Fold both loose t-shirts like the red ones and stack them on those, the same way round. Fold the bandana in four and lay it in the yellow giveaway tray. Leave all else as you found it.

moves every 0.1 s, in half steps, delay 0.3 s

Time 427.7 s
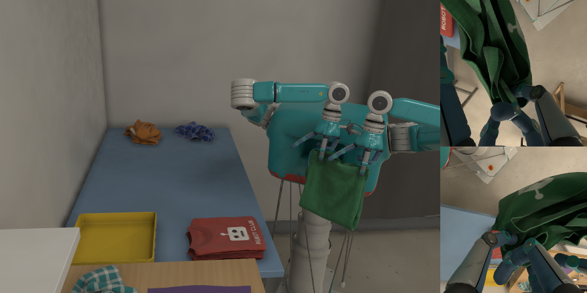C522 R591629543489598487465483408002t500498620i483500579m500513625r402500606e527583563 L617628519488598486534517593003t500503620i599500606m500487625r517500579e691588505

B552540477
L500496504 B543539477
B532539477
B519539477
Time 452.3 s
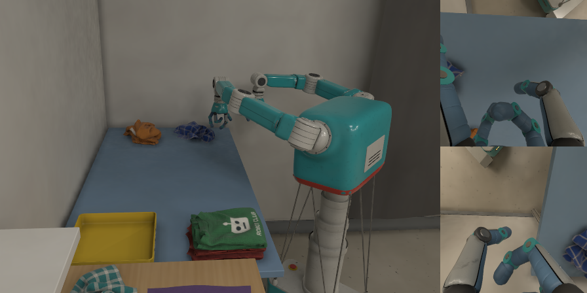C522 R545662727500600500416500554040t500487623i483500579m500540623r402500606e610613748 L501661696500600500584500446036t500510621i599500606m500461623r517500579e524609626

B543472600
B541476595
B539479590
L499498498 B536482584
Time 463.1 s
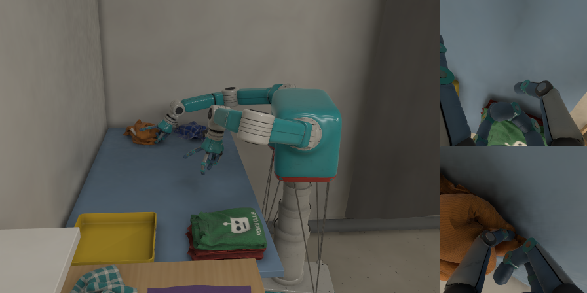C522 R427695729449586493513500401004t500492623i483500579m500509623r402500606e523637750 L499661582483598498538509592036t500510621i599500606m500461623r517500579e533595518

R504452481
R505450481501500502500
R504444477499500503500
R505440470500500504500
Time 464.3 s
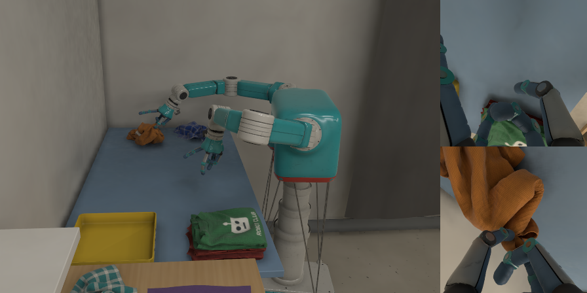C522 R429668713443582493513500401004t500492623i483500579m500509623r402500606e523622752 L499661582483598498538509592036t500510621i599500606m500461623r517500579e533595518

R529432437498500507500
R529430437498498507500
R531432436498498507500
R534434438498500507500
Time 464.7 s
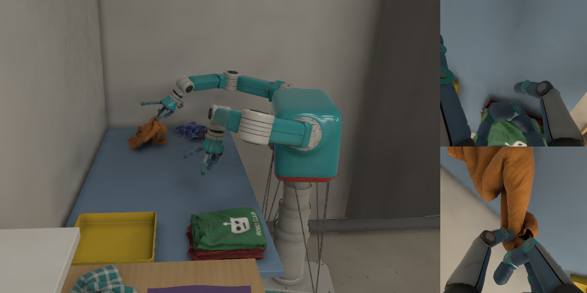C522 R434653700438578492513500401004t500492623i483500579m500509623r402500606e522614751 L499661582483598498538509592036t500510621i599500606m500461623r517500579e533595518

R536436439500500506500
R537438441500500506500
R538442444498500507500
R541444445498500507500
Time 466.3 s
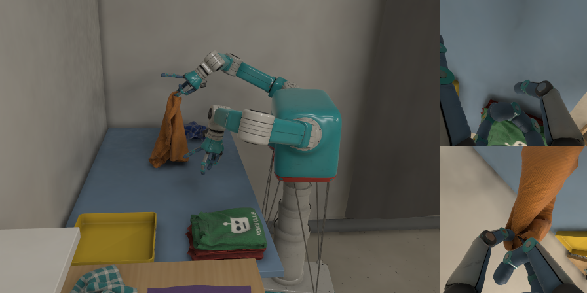C522 R461611656426567490513500401004t500492623i483500579m500509623r402500606e520590729 L499661582483598498538509592036t500510621i599500606m500461623r517500579e533595518

hold
hold
hold
hold
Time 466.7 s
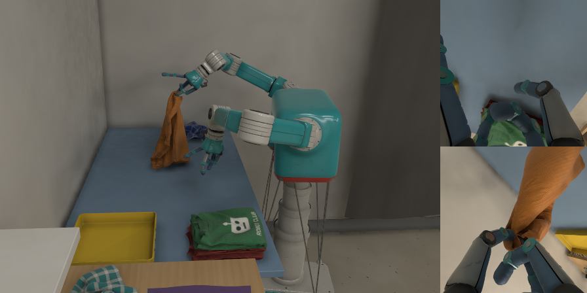C522 R462611656426567490513500401004t500492623i483500579m500509623r402500606e520590729 L499661582483598498538509592036t500510621i599500606m500461623r517500579e533595518

L502496499
R503490501e497498499 L502490499e499498498
R503480501e497494499 L502482499e499496496
R504472499e499488496 L503474501e499492496
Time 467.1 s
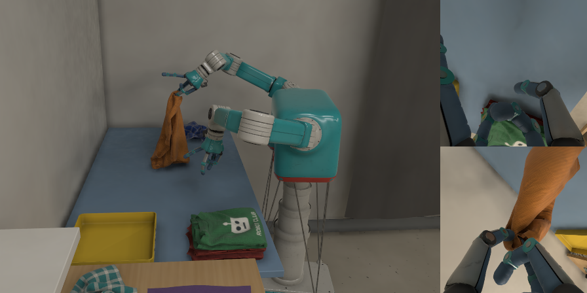C522 R462611656426567490513500401004t500492623i483500579m500509623r402500606e520590729 L499661582483598498538509592036t500510621i599500606m500461623r517500579e533595518

R504468499e499480496 L503468501e499486498
R502460499e501472497 L503460501e499476498
R503452501e501468497 L503454501e501472497
R503448501e500466496 L503448501e501472497
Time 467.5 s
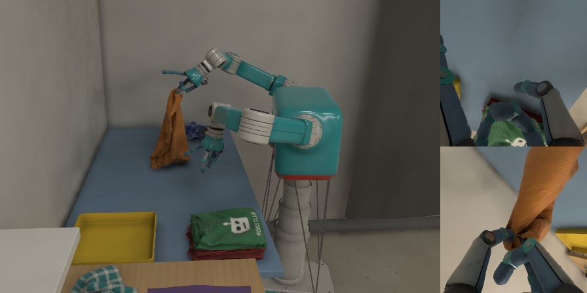C522 R462607656426567490513500401004t500492623i483500579m500509623r402500606e520588729 L499658582483598498538509592036t500510621i599500606m500461623r517500579e533594517

R502450499e500464496 L502450499e501470497
R502454499e501464497 L502456499e501468497
R502456499e501466497 L502458499e500468500
R503458501e501466497 L500458500e500468500
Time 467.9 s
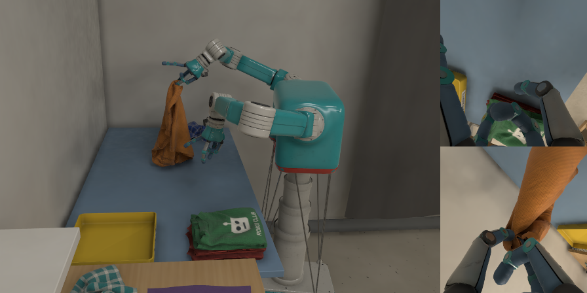C522 R462596656426567490513500401004t500492623i483500579m500509623r402500606e520579728 L499647583483598498538509592036t500510621i599500606m500461623r517500579e534586517

R503460501e502466499 L502460499e500470500
R502460499e500468500 L503462501e499472498
R502458499e499466498 L503458501e500468500
R502458499e500464500 L502458499e500466500
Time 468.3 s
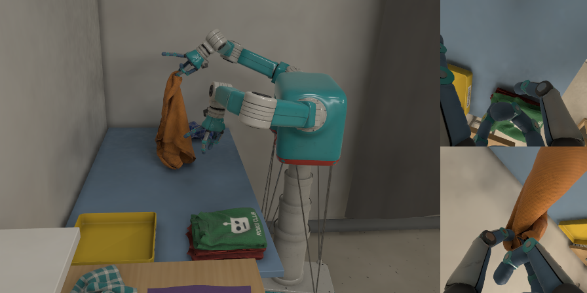C522 R462588656426567490513500401004t500492623i483500579m500509623r402500606e520572727 L499638582483598498538509592036t500510621i599500606m500461623r517500579e534579516

R503458501e500462500 L502456499e500466500
R502452499e501460497 L502454499e500464500
R502454499e501462497 L503456501e500466500
R504462499e499468498 L503462501e500470500
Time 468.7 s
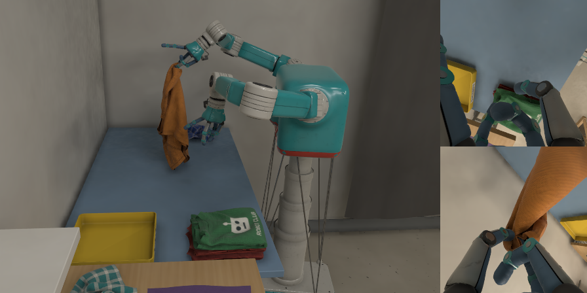C522 R462579656426567490513500401004t500492623i483500579m500509623r402500606e520564727 L499629582483598498538509592036t500510621i599500606m500461623r517500579e534572516

R503462501e500470500 L500462500e500470500
R503462501e500470500 L500464500e499472498
R502462499e499468498 L502462499e499472498
R502460499e499466498 L502460499e499468498
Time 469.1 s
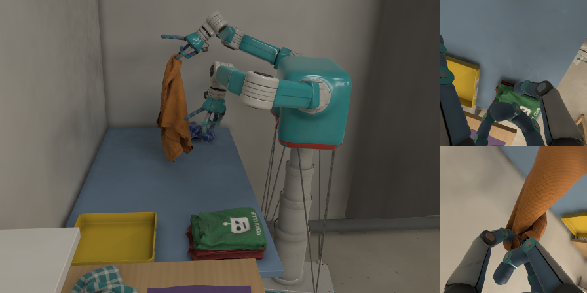C522 R462572656426567490513500401004t500492623i483500579m500509623r402500606e520558727 L499622582483598498538509592036t500510621i599500606m500461623r517500579e534567516

R503460501e500466500 L502460499e500466500
R503462501e500468500 L503464501e499470498
R502462499e499468498 L503464501e499472498
R502462499e499468498 L502462499e499472498
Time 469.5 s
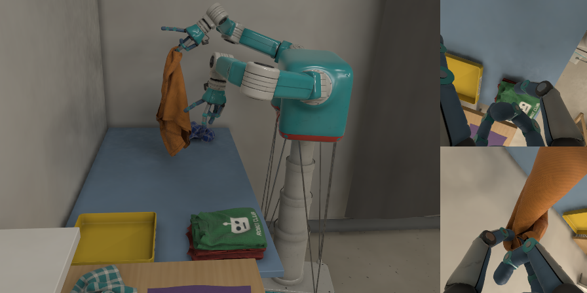C522 R462563656426567490513500401004t500492623i483500579m500509623r402500606e520549727 L499613582483598498538509592036t500510621i599500606m500461623r517500579e534558516

R502462499e497468499 L502462499e499470498
R503456501e497464499 L503456501e499466498
R503454501e499462498 L503454501e500464500
R503460501e499466498 L503460501e500468500
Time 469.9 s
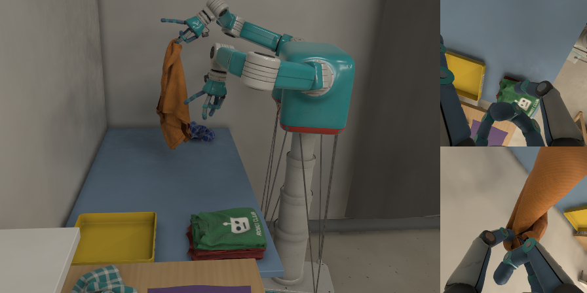C522 R461555656426567490513500401004t500492623i483500579m500509623r402500606e520542726 L499605582483598498538509592036t500510621i599500606m500461623r517500579e533552516

R504462499e499470498 L502464499e499472498
R502462499e497470499 L502462499e499472498
R502458499e497466499 L502458499e499470498
R502454499e499462498 L503456501e497468499
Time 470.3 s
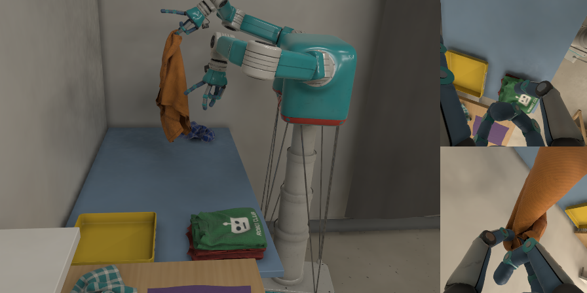C522 R461547656426567490513500401004t500492623i483500579m500509623r402500606e520535726 L499597583483598498538509592036t500510621i599500606m500461623r517500579e533545516

R504456500e499464498 L503458501e498468501
R504462500e497470499 L504462499e499472498
R502466499e497472499 L502466499e499474498
R502470499e497474499 L502470499e497478499
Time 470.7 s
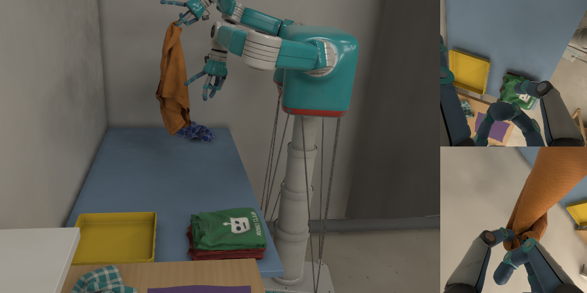C522 R461538656426567490513500401004t500492623i483500579m500509623r402500606e520527726 L499588583483598498538509592036t500510621i599500606m500461623r517500579e533538516

R503478501e497482499 L503478501e497486499
R503484501e497492499 L503486501e498496501
Re499500498 Le497502499
hold
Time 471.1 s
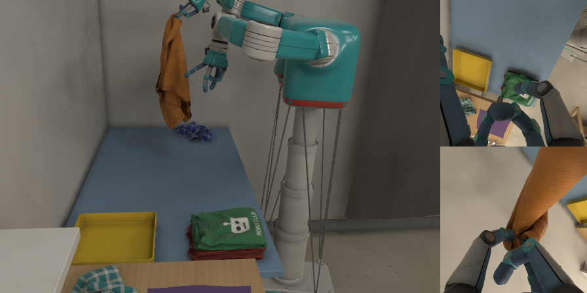C522 R461532656426567490513500401004t500492623i483500579m500509623r402500606e519522726 L499582582483598497538509592036t500510621i599500606m500461623r517500579e533534516

hold
hold
hold
hold
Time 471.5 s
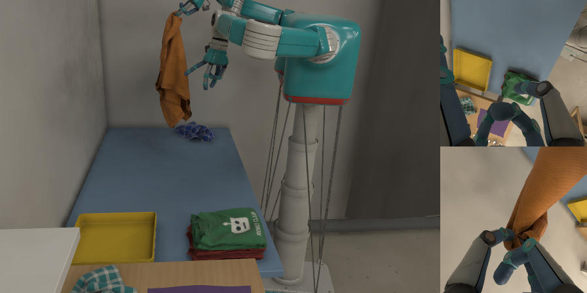C522 R461531656426567490513500401004t500492623i483500579m500509623r402500606e519522726 L499581582483598497538509592036t500510621i599500606m500461623r517500579e532533516

hold
hold
hold
L498502501505504502500
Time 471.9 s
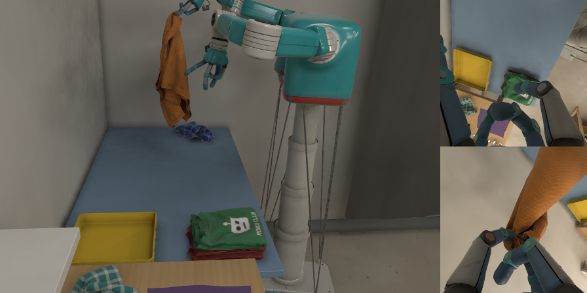C522 R461531656426567490513500401004t500492623i483500579m500509623r402500606e519522726 L499581582483598497538509592036t500510621i599500606m500461623r517500579e532533516

L494510502511506502500
L491516504516508502500
L488520502517510504500
L486522503520512507500
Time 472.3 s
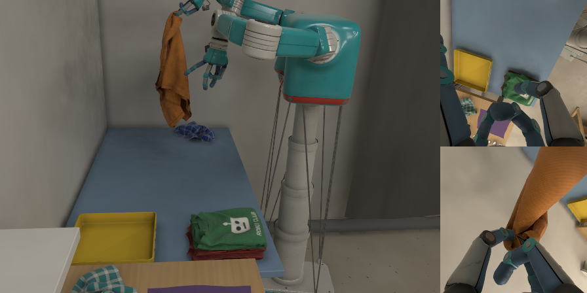C522 R461531656426567490513500401004t500492623i483500579m500509623r402500606e519522726 L498582583482598500539507592036t500510621i599500606m500461623r517500579e534534515

L487524505523512508500
L485528506523514508500
L483530507523516508500
L481532505525514510500
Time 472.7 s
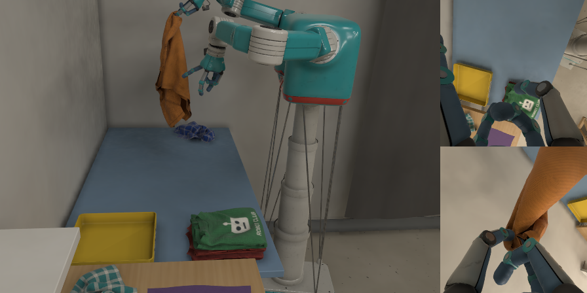C522 R461531656426567490513500401004t500492623i483500579m500509623r402500606e519522726 L495587584479597515546496589036t500510621i599500606m500461623r517500579e539538510

L481534505528514513500
L481534505529516514500
L479534506527516515500
L479536508527516515500
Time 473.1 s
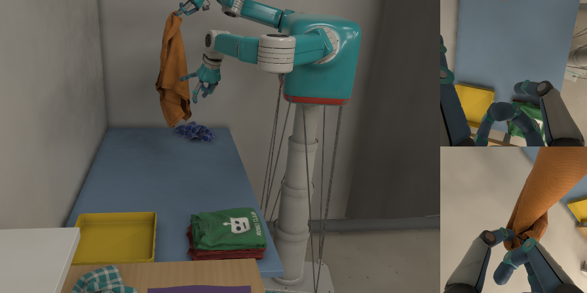C522 R461531656426567490513500401004t500492623i483500579m500509623r402500606e519522726 L491593586476592532555485582036t500510621i599500606m500461623r517500579e543541508

L479536508527514515500
L479536508527514515500
L481534507526512518500
L481534507524512518500
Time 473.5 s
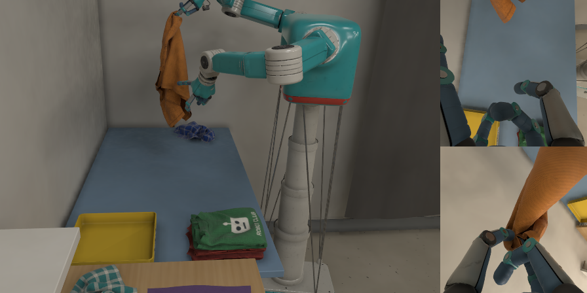C522 R462531656426567490513500401004t500492623i483500579m500509623r402500606e519522726 L486601588472580553566476571036t500510621i599500606m500461623r517500579e547548505

L481532507524510517500
L483530507521510515500
L485528506521508515500
L487526505518508514500
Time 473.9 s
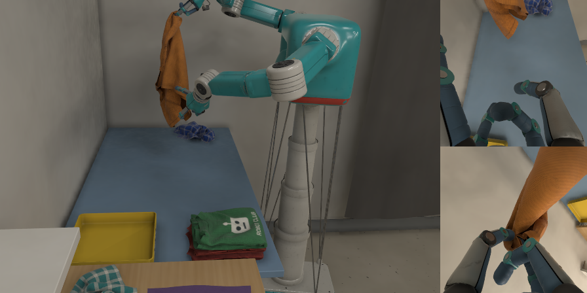C522 R461531656426567490513500401004t500492623i483500579m500509623r402500606e519522726 L481608590470564571576471559036t500510621i599500606m500461623r517500579e550559505

L490522506516506513500
L491516505513506512500
L491514505513504510500
hold
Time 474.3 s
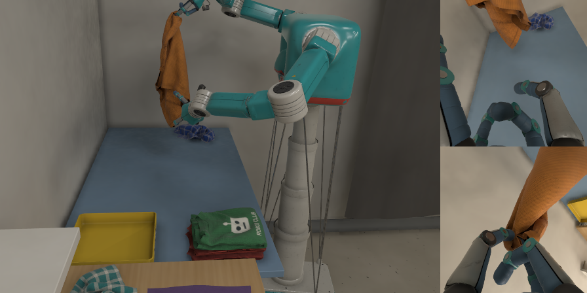C522 R461531656426567490513500401004t500492623i483500579m500509623r402500606e519522726 L477615591468547582583471548036t500510621i599500606m500461623r517500579e554577510

L500500500
hold
hold
L504500500503496497500
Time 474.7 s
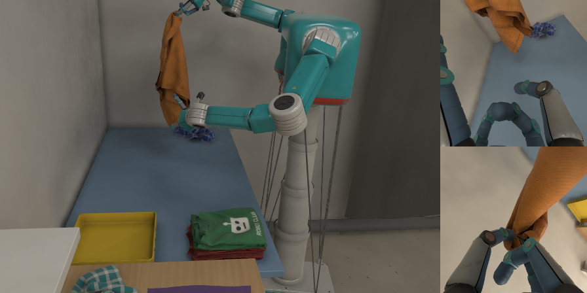C522 R461531656426567490513500401004t500492623i483500579m500509623r402500606e519522726 L475618592468540586585473544036t500510621i599500606m500461623r517500579e555583513

L505502502505494492500
L507502502506492487500
L507502502505490485500
L506504500507490484500
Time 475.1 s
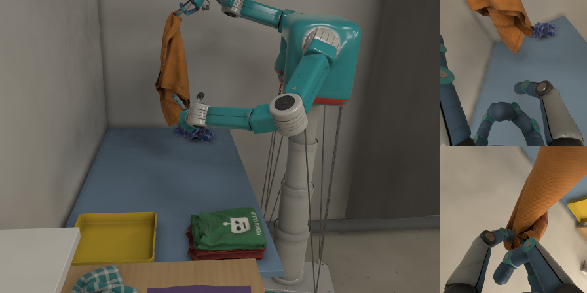C522 R461531656426567490513500401004t500492623i483500579m500509623r402500606e519522726 L475618592467539586584471545036t500510621i599500606m500461623r517500579e555583513

L506504500509490484500
L507506502509488484500
L507506502508486482500
L507506502510486481500
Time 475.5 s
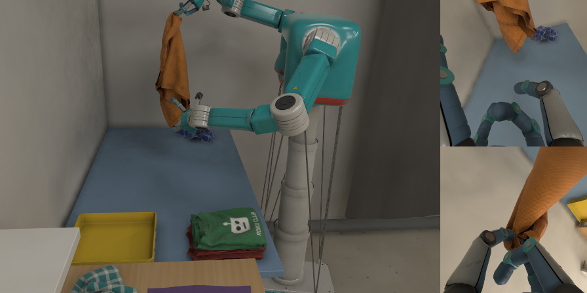C522 R461531656426567490513500401004t500492623i483500579m500509623r402500606e519522726 L476619592466539586577459549036t500510621i599500606m500461623r517500579e556583512

L508504503510486481500
L510506503510486481500
L507506502512486480500
L507506502513484478500
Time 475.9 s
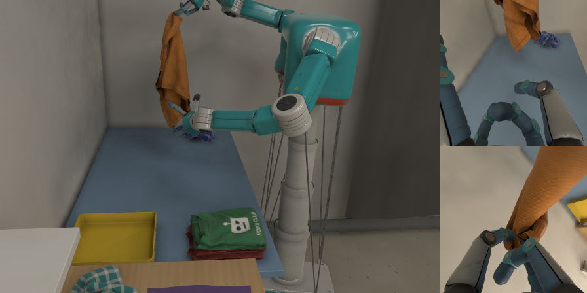C522 R461531656426567490513500401004t500492623i483500579m500509623r402500606e519522726 L477621593462538584563444553036t500510621i599500606m500461623r517500579e557583511

L508506503513484478500
L508508503513484478500
L508508503515482477500
L508506503515482477500
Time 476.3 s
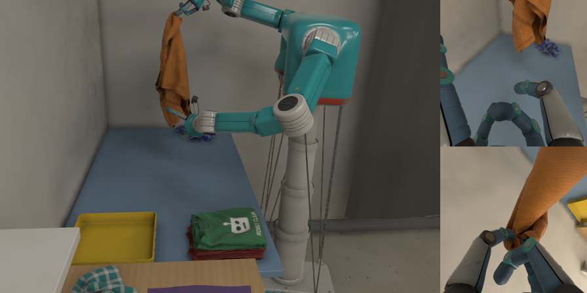C522 R461531656426567490513500401004t500492623i483500579m500509623r402500606e519522726 L478623593459537583549432554036t500510621i599500606m500461623r517500579e558583511

L508508505515482477500
L507506506517482478500
L507506506517482478500
L507508506519482478500
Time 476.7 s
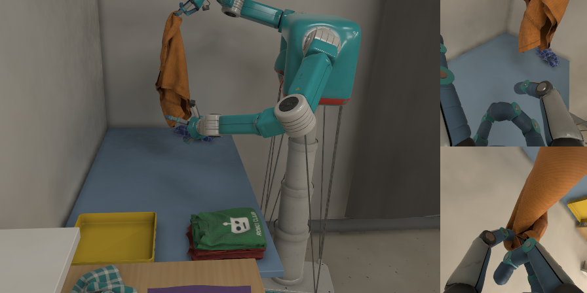C522 R461531656426567490513500401004t500492623i483500579m500509623r402500606e519522726 L479625594454535582529419551036t500510621i599500606m500461623r517500579e559583510

L507508506518482476500
L505508507521480477500
L505506507521480477500
L505508507521482477500
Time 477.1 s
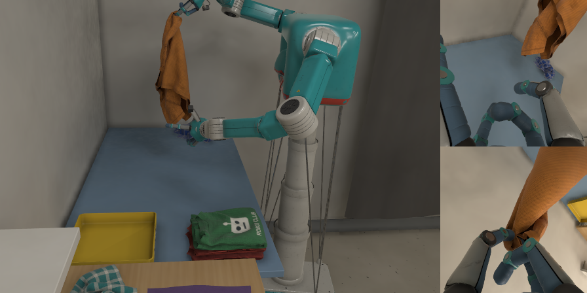C522 R461531656426567490513500401004t500492623i483500579m500509623r402500606e519522726 L480628595449532580507409542036t500510621i599500606m500461623r517500579e561585511

L505506507522482479500
L505508509524480478500
L504506509524482478500
L504506509524482480500
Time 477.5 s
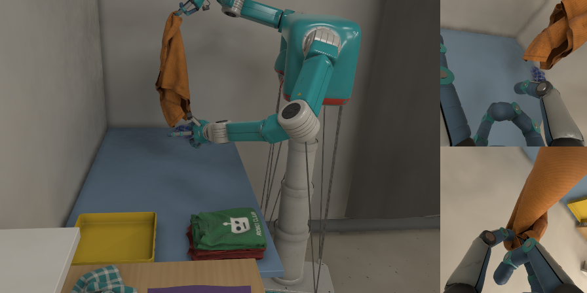C522 R461531656426567490513500401004t500492623i483500579m500509623r402500606e519522726 L481630597444530577486405526036t500510621i599500606m500461623r517500579e563587512

L504506509524482480500
L504508509526482479500
L502506510527484481500
L502506510527484481500
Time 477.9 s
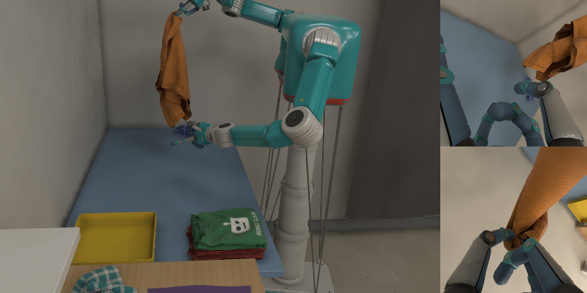C522 R461531656426567490513500401004t500492623i483500579m500509623r402500606e519522726 L481632599437525573466406503036t500510621i599500606m500461623r517500579e567594516

L504506509527484481500
L502504510528484483500
L502506512528486483500
L501504514528486483500
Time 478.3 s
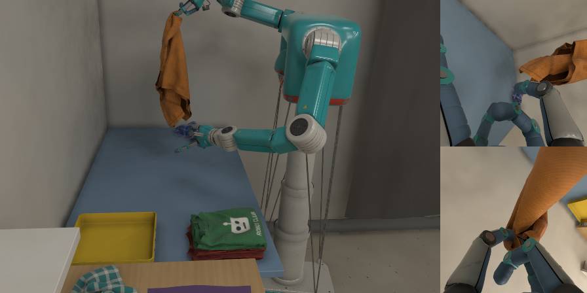C522 R461531656426567490513500401004t500492623i483500579m500509623r402500606e519522726 L481634601432520570453414479036t500510621i599500606m500461623r517500579e572601521

L500504517527486485500
L498504522527486487500
L497504525527488487500
L496504529527488487500
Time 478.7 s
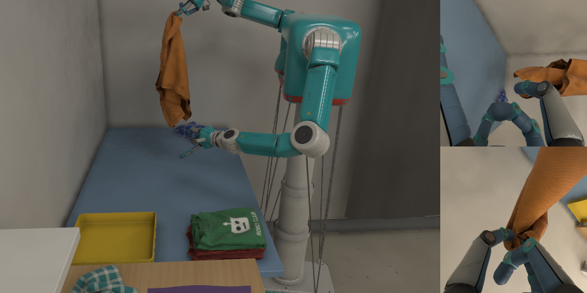C522 R461531656426567490513500401004t500492623i483500579m500509623r402500606e519522726 L481635603427515566447427457036t500510621i599500606m500461623r517500579e577608527

L495502532525488488500
L496502534526490490500
L494502534525492492500
L495504536525492492500
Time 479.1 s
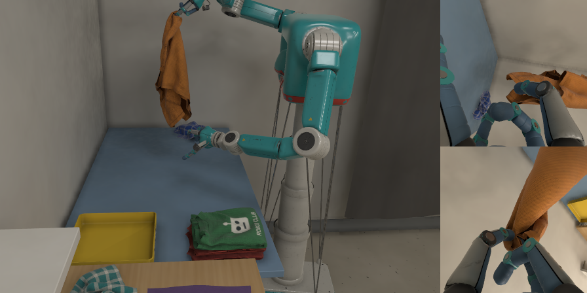C522 R461531656426567490513500401004t500492623i483500579m500509623r402500606e519522726 L480636609422509562445443439036t500510621i599500606m500461623r517500579e581615538

L495502536525492492500
L496502538523492493500
L496500538523492493500
L493500537523492493500
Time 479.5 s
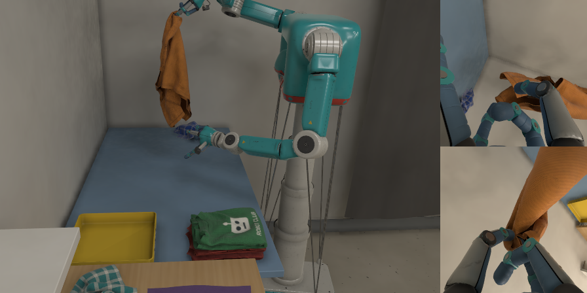C522 R461531656426567490513500401004t500492623i483500579m500509623r402500606e519522726 L478637617419503558446460426036t500510621i599500606m500461623r517500579e583620551

L492500535521494494500
L493500533520496496500
L495500532518496497500
L495500530518496497500e495502543
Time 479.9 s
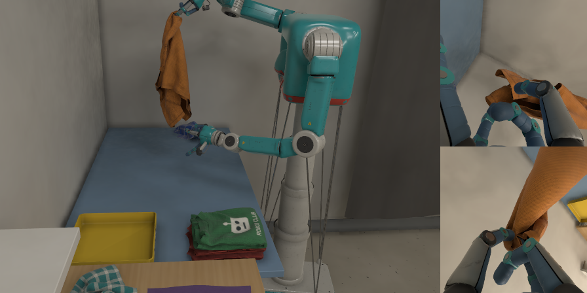C522 R462531656426567490513500401004t500492623i483500579m500509623r402500606e519522726 L476638625416497554449476418036t500510621i599500606m500461623r517500579e584623564

L495500530518496497500e494500539
L496500527516496498500
L497498525514498499500
L496498523514498499500
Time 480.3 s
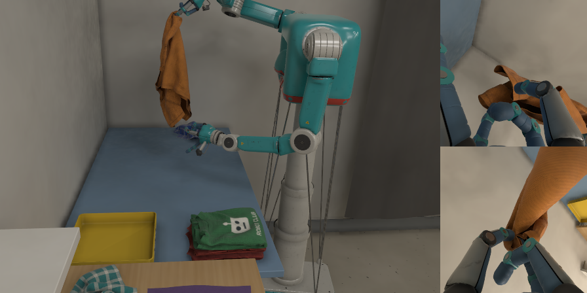C522 R462531656426567490513500401004t500492623i483500579m500509623r402500606e519522726 L475639631414492550451489414036t500510621i599500606m500461623r517500579e584623574

L497500520512498498500
L499498513
L501496504502500499500
L502498499
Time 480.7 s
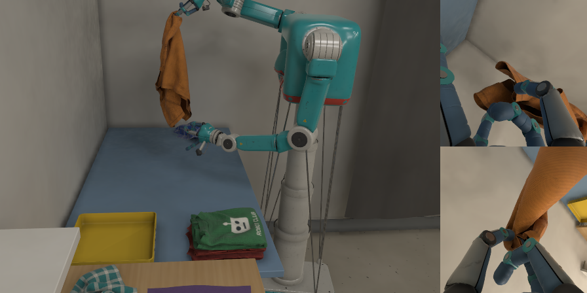C522 R461531656426567490513500401004t500492623i483500579m500509623r402500606e519522726 L474639636413488548452499412036t500510621i599500606m500461623r517500579e582623581

hold
Lt500509501m500506500
Lt500512500
Lt500512500
Lt500512500
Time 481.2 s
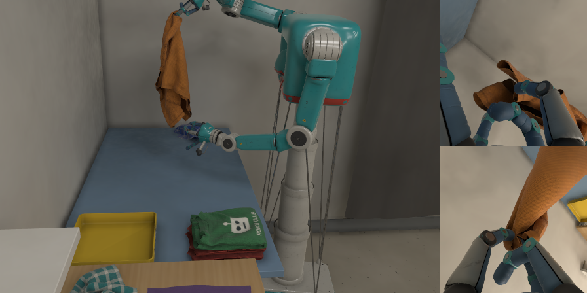C522 R461531656426567490513500401004t500492623i483500579m500509623r402500606e519522726 L474639637413488548452500412036t500510621i599500606m500461623r517500579e582623582

Lt500509501
Lt500507501
Lt500506502
hold
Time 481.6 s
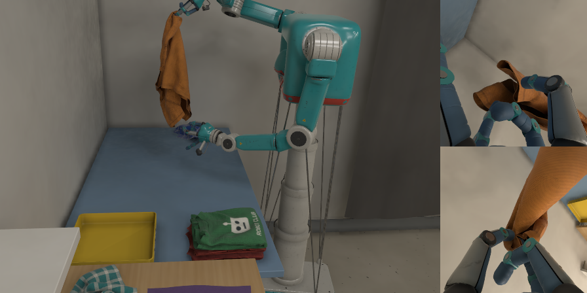C522 R461531656426567490513500401004t500492623i483500579m500509623r402500606e519522726 L474639637413488548452500412045t500524621i599500606m500466623r517500579e582623582

Lt500502501
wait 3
Le495500493
hold
L496498501e488500492
L486496508
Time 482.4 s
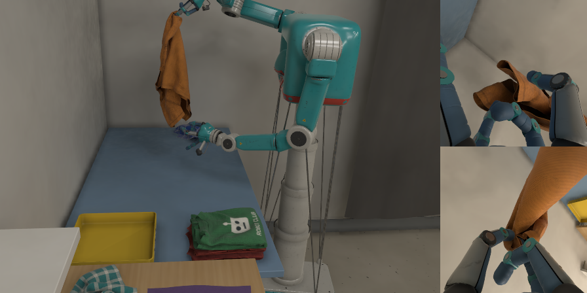C522 R461531656426567490513500401004t500492623i483500579m500509623r402500606e519522726 L474639637413488548452500412053t500533623i599500606m500466623r517500579e582623582

L475492514
L465490520
L459490522
L459490522
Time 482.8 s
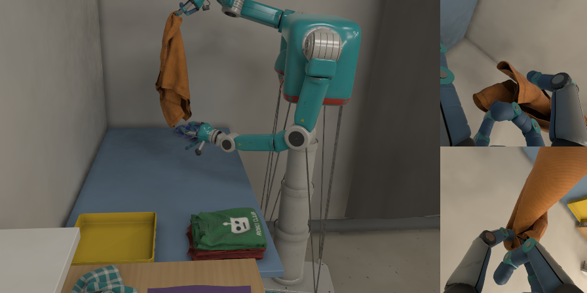C522 R462531656426567490513500401004t500492623i483500579m500509623r402500606e519522726 L471639638413488548452500412053t500533623i599500606m500466623r517500579e578622581

L461492522
L467492519
L476494511500498500500
L490496506
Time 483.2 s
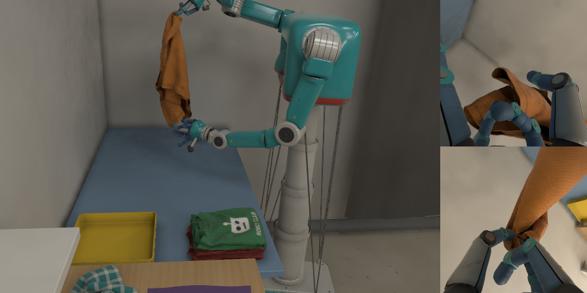C522 R461531656426567490513500401004t500492623i483500579m500509623r402500606e519522726 L463638642413488548452500412053t500533623i599500606m500466623r517500579e571621585

hold
hold
hold
hold
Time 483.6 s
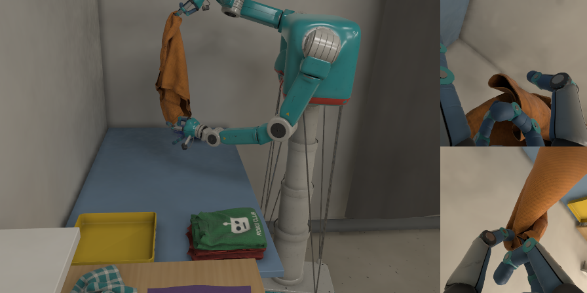C522 R461531656426567490513500401004t500492623i483500579m500509623r402500606e519522726 L458637645413488547453500412053t500533623i599500606m500466623r517500579e565618589

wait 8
L502496499t500487500m500509501
Lt500490503m500507502
Lt500489502m500507501
Lt500486499m500508500
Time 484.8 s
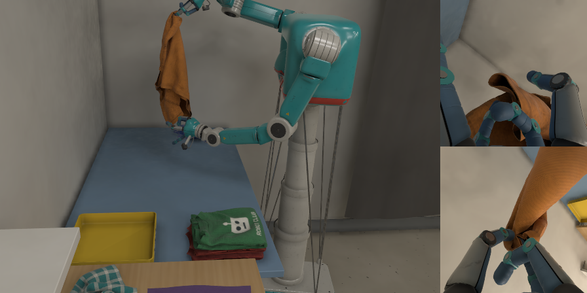C522 R461531656426567490513500401004t500492623i483500579m500509623r402500606e519522726 L458637645413488547453500412053t500533623i599500606m500467623r517500579e565618589

Lt500483496m500509499
Lt500484495m500510499
Lm500510499
Lm500510498
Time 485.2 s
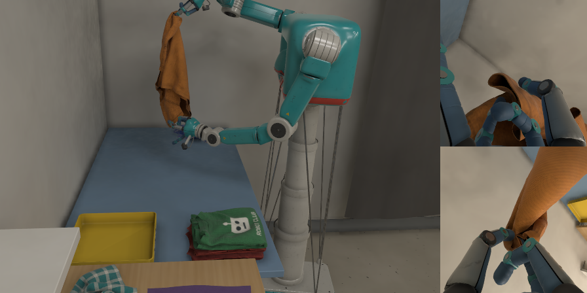C522 R461531656426567490513500401004t500492623i483500579m500509623r402500606e519522726 L458637645413488547453500412021t500512624i599500606m500478625r517500579e565618589

Lm500511497
Lt500498498m500511496
Lt500497497m500511496
Lt500496497
